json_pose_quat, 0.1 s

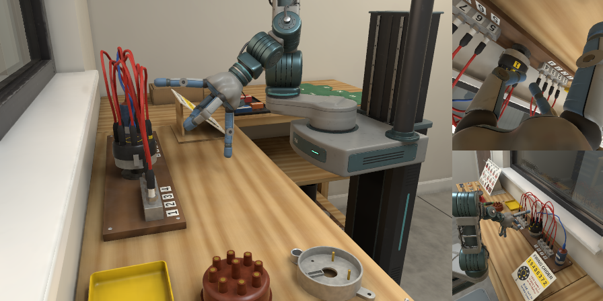R 528 70 1004, 78 1 -63, 12 98 16, 15, tips 0 -17 157, 124 0 138, 0 17 157, -124 0 138. Base. Camera 755 963 1283, -32 -88 -36, -94 34 -2
{"arm": {"position": [0.528, 0.070, 1.004], "rotation": [0.427, 0.090, 0.898, 0.049], "gripper": 0.015, "thumb": [0.000, -0.017, 0.157], "index": [0.124, 0.000, 0.138], "middle": [0.000, 0.017, 0.157], "ring": [-0.124, 0.000, 0.138]}, "base": [0.000, 0.000, 0.000]}

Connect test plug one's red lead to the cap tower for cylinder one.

{"arm": {"position": [0.511, 0.073, 1.009], "rotation": [0.426, 0.092, 0.899, 0.049], "gripper": 0.028, "thumb": [0.000, -0.025, 0.157], "middle": [0.000, 0.025, 0.157]}}
